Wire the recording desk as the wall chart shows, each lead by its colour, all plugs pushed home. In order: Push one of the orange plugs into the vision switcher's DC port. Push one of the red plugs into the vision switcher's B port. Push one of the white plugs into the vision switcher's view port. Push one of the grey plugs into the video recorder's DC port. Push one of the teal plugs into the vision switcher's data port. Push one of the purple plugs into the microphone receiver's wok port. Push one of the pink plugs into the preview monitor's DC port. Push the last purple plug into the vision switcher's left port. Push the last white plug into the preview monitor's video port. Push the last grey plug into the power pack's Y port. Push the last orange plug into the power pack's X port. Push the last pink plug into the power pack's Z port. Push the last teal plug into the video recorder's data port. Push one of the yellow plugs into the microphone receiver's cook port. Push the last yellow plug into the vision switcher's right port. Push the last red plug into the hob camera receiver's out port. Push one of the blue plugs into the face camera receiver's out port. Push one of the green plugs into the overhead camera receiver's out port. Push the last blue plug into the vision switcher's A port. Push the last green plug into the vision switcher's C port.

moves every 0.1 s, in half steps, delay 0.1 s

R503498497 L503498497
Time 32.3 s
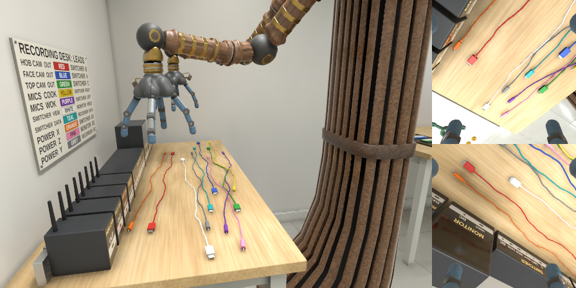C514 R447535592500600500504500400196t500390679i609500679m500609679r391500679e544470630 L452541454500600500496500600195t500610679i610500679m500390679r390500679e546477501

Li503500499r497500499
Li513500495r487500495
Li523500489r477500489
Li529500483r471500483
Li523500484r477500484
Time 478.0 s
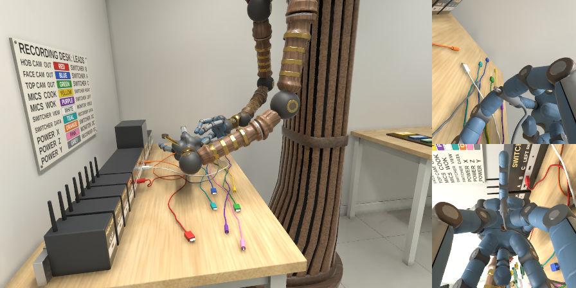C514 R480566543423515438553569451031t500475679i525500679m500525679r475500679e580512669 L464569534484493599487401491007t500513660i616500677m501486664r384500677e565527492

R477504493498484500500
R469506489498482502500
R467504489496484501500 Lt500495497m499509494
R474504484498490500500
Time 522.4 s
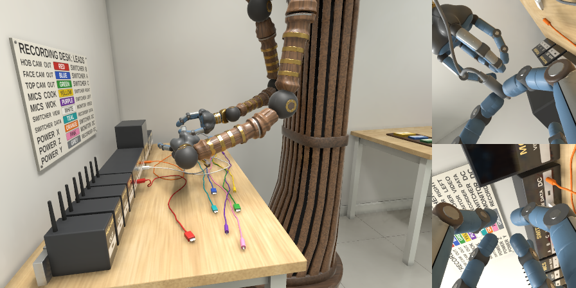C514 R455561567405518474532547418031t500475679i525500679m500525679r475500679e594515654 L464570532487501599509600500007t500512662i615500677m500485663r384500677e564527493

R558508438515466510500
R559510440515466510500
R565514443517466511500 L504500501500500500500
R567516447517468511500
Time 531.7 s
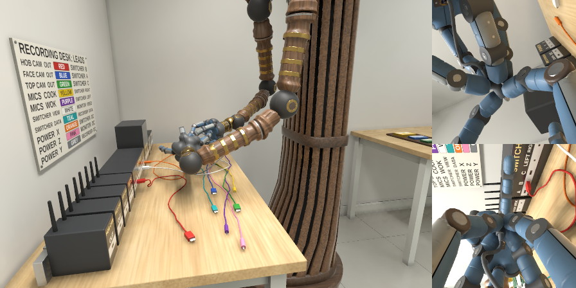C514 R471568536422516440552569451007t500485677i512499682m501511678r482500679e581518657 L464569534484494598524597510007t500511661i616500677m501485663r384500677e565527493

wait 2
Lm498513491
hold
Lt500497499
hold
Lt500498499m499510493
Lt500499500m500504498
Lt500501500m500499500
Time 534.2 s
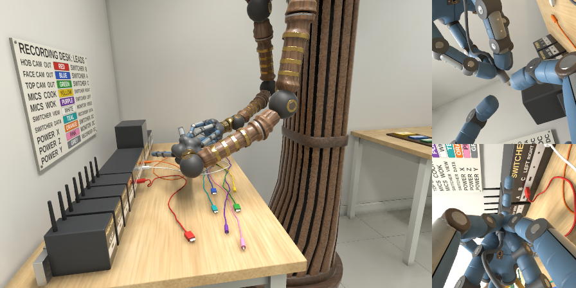C514 R468569537419517444549572451008t500484678i511499681m501511678r482499679e584518654 L465569524482495598526596510028t500524663i646500658m500476663r354500658e563527492

R460518555530518502500 L492466404489486482500
R456518562532516503500e521504469 L496466404489484480500
R453518568534512503500e507504483 L500472405487482478500
R453516570536508501500e497504493 L502478407487480476500
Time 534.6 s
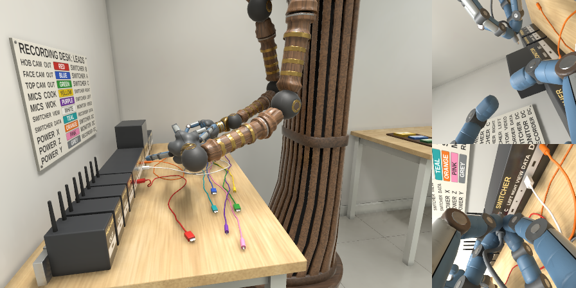C514 R458574551411526462540584464007t500484678i511499681m501511678r482499679e591520645 L463562500470507595539592505028t500524663i646500658m500476663r354500658e566527490

R453514572536504501500 L504486416487480476500
R453514572536502503500 L509496425485480476500
R451512572536498503500t500507497i482501490m499489494r514501493 L510504433486482474500
R451510574536496503500t500508496i481501488m499488493r515501492 L509508439486482474500
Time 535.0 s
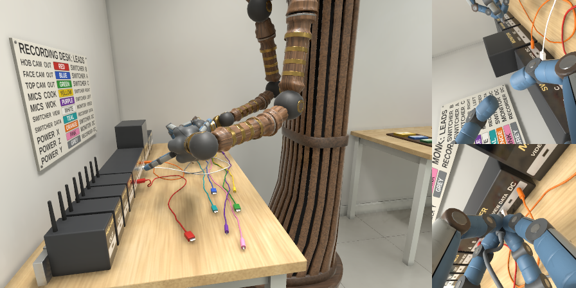C514 R448577564410532471538591484007t500484678i511499681m501511678r482499679e589520646 L463560483460522589554584503028t500524663i646500658m500476663r354500658e568528489

R451510574536496505500i479501487m499486492r517501491 L510514447484482473500
R453510574536494505500r517500491 L511522451484484473500
R455510574536494505500i480501488 L513526455486484472500
R458512577536492505500 L514528460484484471500
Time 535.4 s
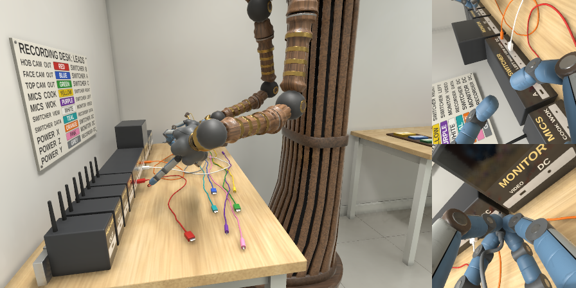C514 R437580581410536476535593510007t500485678i510499681m501511678r483500679e582520652 L465565470456540580570572503028t500524663i646500658m500476663r354500658e569528488

R460512581536492505500 L516532462482484471500
R461512583534492505500 L517534466482484473500
R465516586534492505500 L519536468482486473500
R469516588534490505500 L523538471482486471500
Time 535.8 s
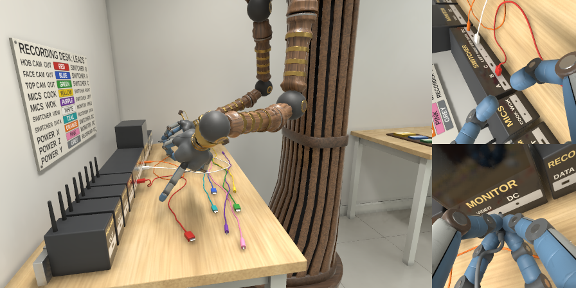C514 R426584600410539481529587540007t500485678i510499681m501511678r483500679e573517662 L469574460458561567584553505028t500524663i646500658m500476663r354500658e570528488

R472516591534490503500 L524538473482486471500
R476518593534490503500 L526538476480488473500
R480518596534490503500 L528536478478488472500
R480520592532492501500 L530534478478488472500
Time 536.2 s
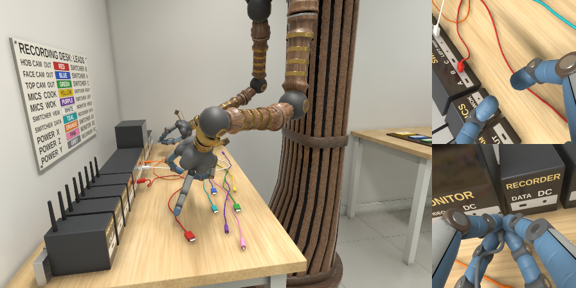C514 R420587618410541484523576561007t500485678i510499681m501511678r483499679e568513670 L473582455465575556592537507028t500524663i646500658m500476663r354500658e572528488

R474524565522494499500 L533532481478488474500
R467528531512496500500 L533530483476490474500
R472524510t500507496i481501489m499488493r515500492 L535528483475490476500e527500494
R482518497t500506497i483501490m499489494r514501493 L537526483475490478500
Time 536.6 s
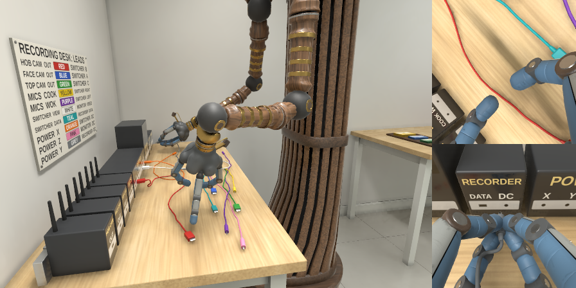C514 R414593633411543486519564574007t500485678i510499681m501511678r483499679e562511674 L480590450478589539597520511028t500524663i646500658m500476663r354500658e576528489

R494508497t500507496i481501489m499488493r515501492 L543522486471488477500
Rt500505497i484501491m499491495r512500494 L542516488471488479500
L541512494470490481500
L539510496470490483500
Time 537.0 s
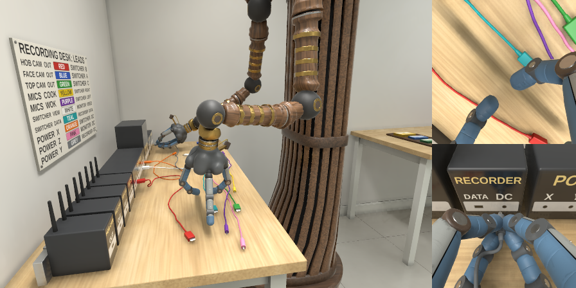C514 R412596632411543486520564574007t500485678i510499681m501511678r482500679e560513670 L489595446491598519598506517028t500524663i646500658m500476663r354500658e584528487

L531506497475492488500
L520502499485494492500
L510500499492498497500
hold
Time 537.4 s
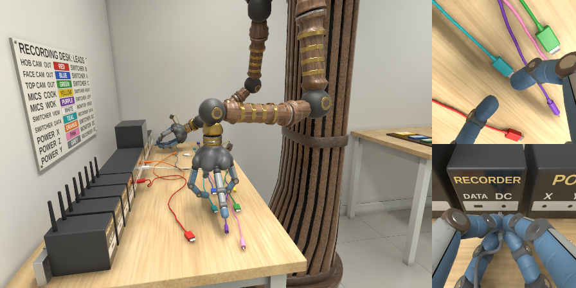C514 R412596633411543487520564574007t500484678i510499681m501511678r482499679e560513671 L496596445499600501597500523028t500524663i646500658m500476663r354500658e591527486

L504500499500500500500
hold
L502500500
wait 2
L500500500
hold
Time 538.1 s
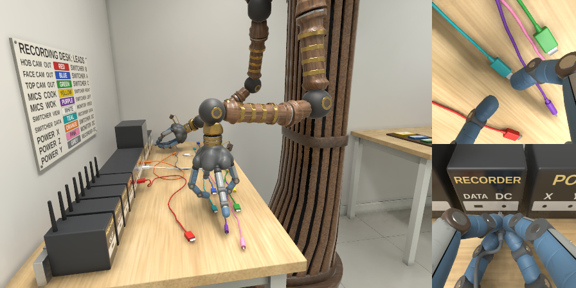C514 R412596632411543487520564574007t500484678i510499681m501511678r482499679e560513671 L496596445500600499597500523028t500524663i646500658m500476663r354500658e592527486

hold
hold
R500498500502502502500
R498500500501502504500
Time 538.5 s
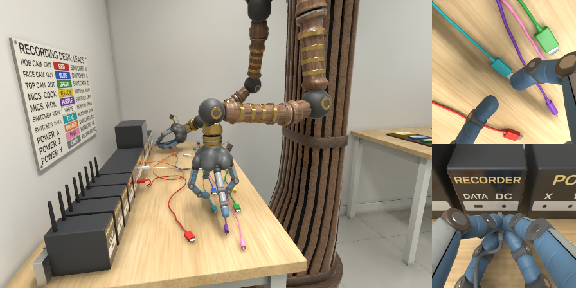C514 R412596633411543487520564574007t500484678i510499681m501511678r482499679e560513671 L496597445500600499597500523028t500524663i646500658m500476663r354500658e592527486

R496500499499502506500
R496500499499502506500
R498502500499504504500
R508510499500504502500
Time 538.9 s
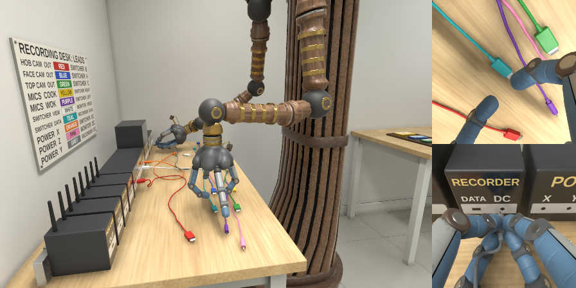C514 R410596633409540488519565574007t500484678i510499681m501511678r482499679e564518662 L496597445500600499597500523028t500524663i646500658m500476663r354500658e592527486

R510512498500504502500
R505506497499502504500
R492498499499502506500
R481490503501502506500
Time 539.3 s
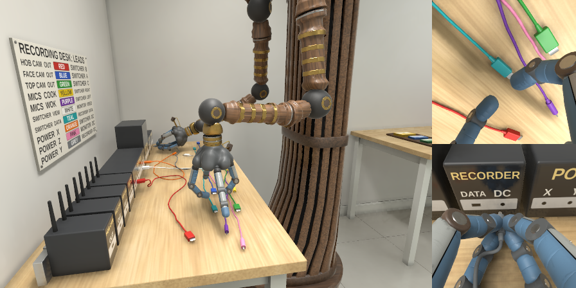C514 R411598632408537490519566573007t500484678i510499681m501511678r482499679e568523648 L496596445500600499597500523028t500524663i646500658m500476663r354500658e592527486

R486490502501502504500e491512450
R496498501
hold
hold
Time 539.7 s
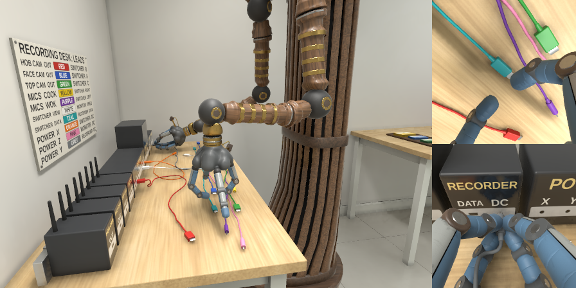C514 R408597633407535491518566573007t500484678i510499681m501511678r482499679e568526636 L496597445500600500597500523028t500524663i646500658m500476663r354500658e592527486

hold
hold
R502500500
R502502500
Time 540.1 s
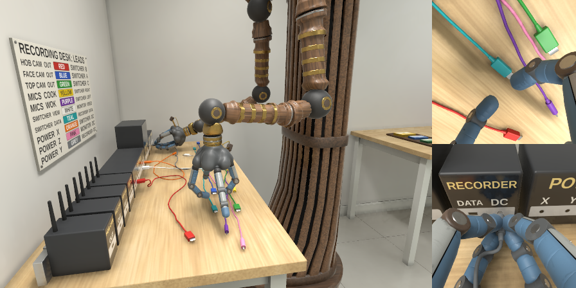C514 R408597633407535491518566573007t500484678i510499681m501511678r482499679e568526636 L496597445500600499597500523028t500524663i646500658m500476663r354500658e592527486

R498504500
R496506499
R496504497
R496500497498500498500
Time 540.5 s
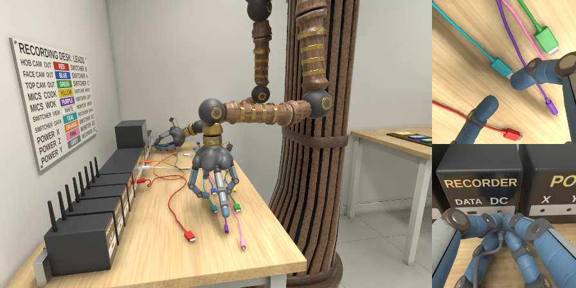C514 R407598633407535491518566573007t500484678i510499681m501511678r482499679e566527633 L496597445500600499597500523028t500524663i646500658m500476663r354500658e592527486

R498500500499500496500e494498511
R500500498501498494500e498502486
R500500500501500494500
R500502500501500492500
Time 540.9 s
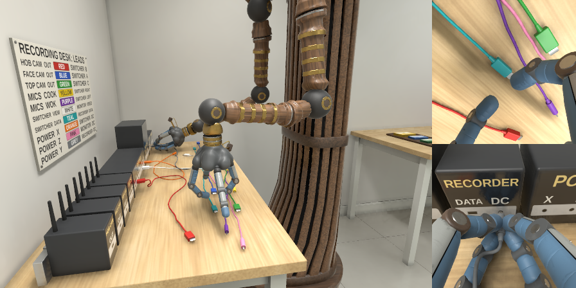C514 R407598633408539491520565573007t500484678i510499681m501511678r482499679e566527633 L496597445500600499597500523028t500524663i646500658m500476663r354500658e592527486

R500502500501500492500
R500502502
Rt500507496i482501489m499488493r515501492
Rt500508496i480501488m500487492r517501491 L502498500
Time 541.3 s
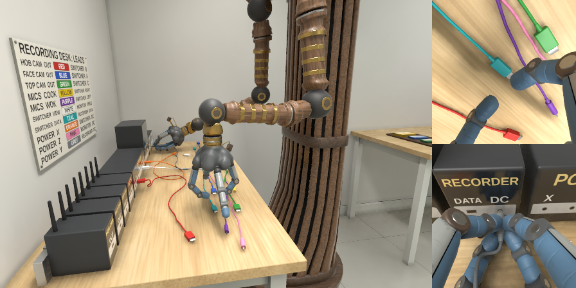C514 R407599633410542491523564573008t500484677i510499681m500511678r482499680e566527630 L496597445500600500597500523028t500524663i646500658m500476663r354500658e592527486

Rm500486492
R500500500t500510494i476501485m500483489r521500488
R496500499t500513492i472501481m500479486r525500485
R494500499m499478486
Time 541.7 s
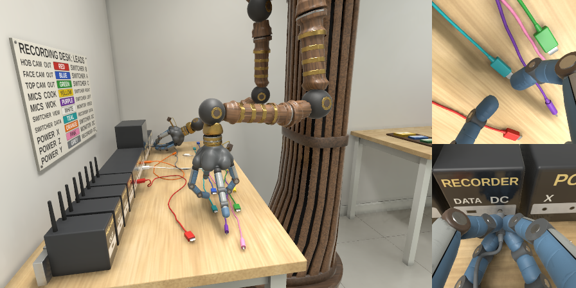C514 R407599633410542491523564573007t500485677i510499681m501511678r482500679e565527629 L496597445500600500597500523028t500524663i646500658m500476663r354500658e592527486

R492502499t500513493i472501481r525500485
R490502499
R488502498i472501481
R488502498m500478486
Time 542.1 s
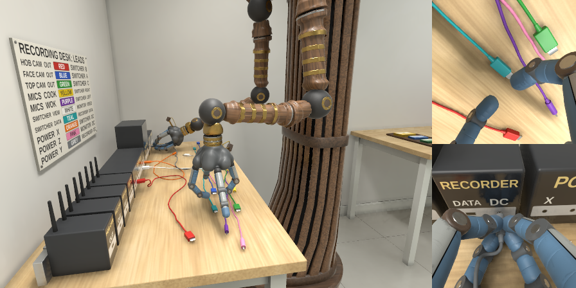C514 R406599633410542491523564574006t500486677i509499681m500511678r482500679e564527629 L496596445500600500597500523028t500524663i646500658m500476663r354500658e592527486

R486502496
R484502496
hold
hold
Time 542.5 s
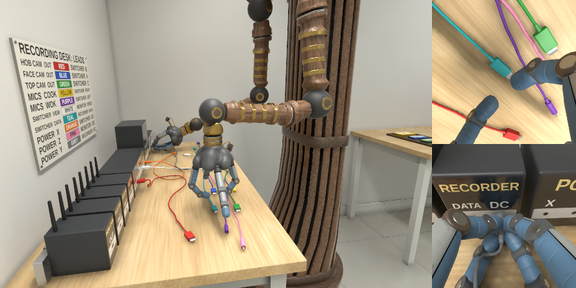C514 R405599632410542491522564573006t500486677i509499681m500511678r482500679e563527628 L496597445500600500597500523028t500524663i646500658m500476663r354500658e591527486

hold
R500500500t500511494i474501483m500480487r524500486
R506498499t500509495i477501486m500483490r520500489
R508500499t500508496i480501487m500485491r518500490
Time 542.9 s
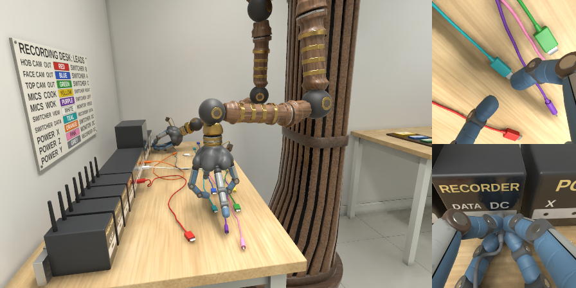C514 R405599632410542491523564574006t500486677i510499681m500511678r482500679e563527628 L496597444500600500597500523028t500524663i646500658m500476663r354500658e591527486

R506500499t500507496i481501488m500487492r517500491
R504500501t500503498i488501492m499492495r512500494
Rt500497500i502501496m499503499r502500497
R502500500t500492502i514501500m499511501r496500499
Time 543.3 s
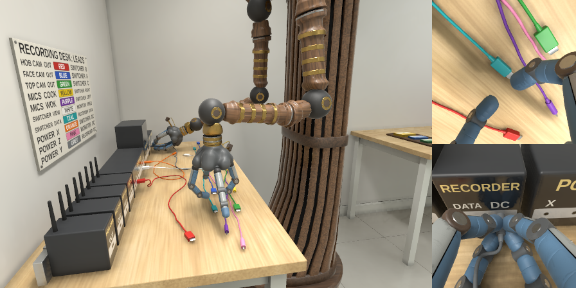C514 R405599632410542491523564573009t500484677i511499680m501513678r482500680e564527628 L496597444500600499597500523028t500524663i646500658m500476663r354500658e592527486

Rt500492502i513501499m499512501r495500499
Rt500494501i512500500r495500500
Rt500498500i504500499m500504500
R504496501i501500500m500501500r499500500
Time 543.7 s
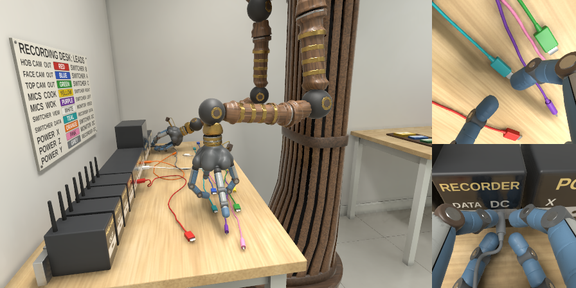C514 R405599632410542491523564573028t500476679i524500678m500524679r477500679e564527628 L496597445500600499597500523028t500524663i646500658m500476663r354500658e592527486

R508492501
R514490502t500501500
R518488503
R524484504500500500500
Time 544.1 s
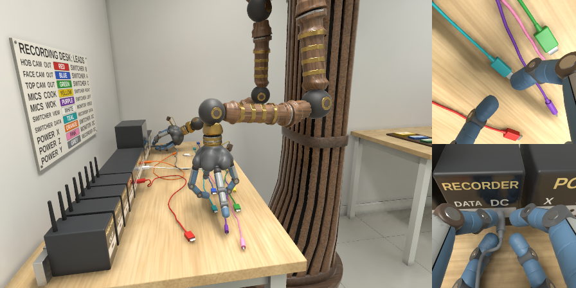C514 R407597633410542491523564574028t500477679i523500679m500524679r476500679e567527629 L496597445500600500597500523028t500524663i646500658m500476663r354500658e592527486

R528482504
R518486501
R508494499
Rr502500499
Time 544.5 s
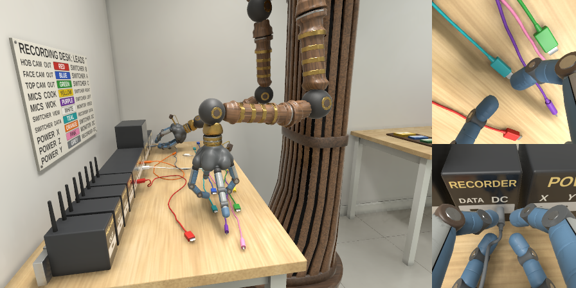C514 R411595633410542492523564574027t500477679i523500679m500524679r475500679e571527630 L496597445500600499597500523028t500524663i646500658m500476663r354500658e592527486

Rr503500499
L502502500
Rr504500499 L502514498
L503528496
L503540496
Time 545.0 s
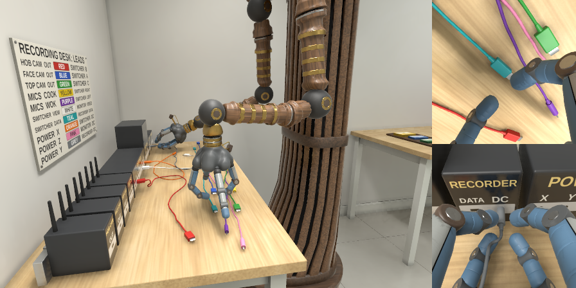C514 R411595633410542491523564574027t500477679i523500679m500524679r475500680e571527630 L496598444500600500597500523028t500524663i646500658m500476663r354500658e592527486

Rr504500498 L503544496500502500500
L502538498
L502526500
Rr503501498 L502518500
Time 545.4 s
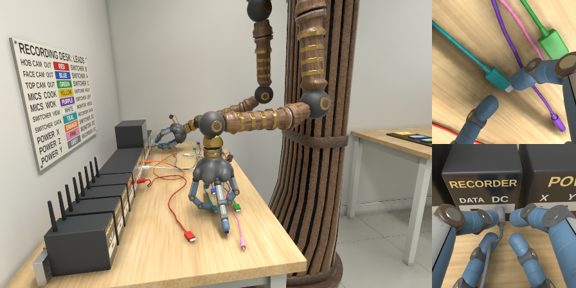C514 R411595633410542491523564574027t500477679i523500679m500524679r477500679e571527630 L496608444500600500598500522028t500524663i646500658m500476663r354500658e590527486

L502514500
L502508500
Rr503500498 L502504500r501500501
Lt500497500m500503500r500499500
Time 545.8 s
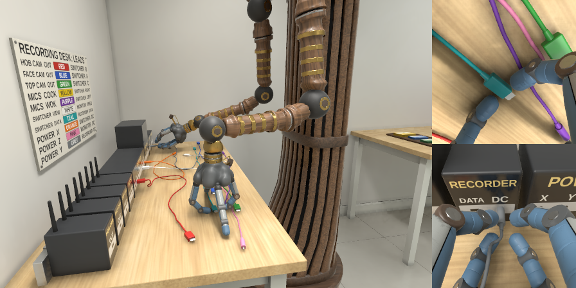C514 R411595633410542491523564574027t500477679i523500679m500524679r477500679e571527630 L496610444500600500598500522028t500524663i646500658m500476663r354500658e590527487

Lt500495500m500505500
Rr503500498
Lt500496500m500505500
Lt500496500m500505500r500501500
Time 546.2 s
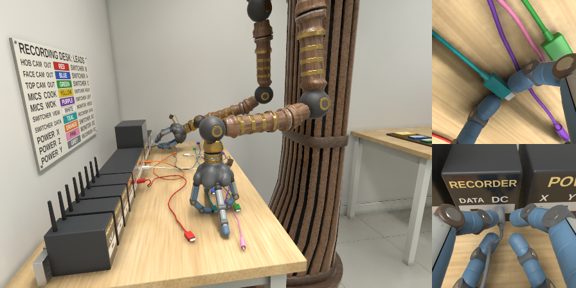C514 R411595633410542491523564574027t500477679i523500679m500524679r477500679e571527630 L496610444500600500598500522020t500520662i646500658m500480663r354499658e590527487

Lt500496500
R504498501 Lt500498500m500500501
Lt500498499i499500501m500503498r501500501
Lt500496498i495500505m500506496r505500504
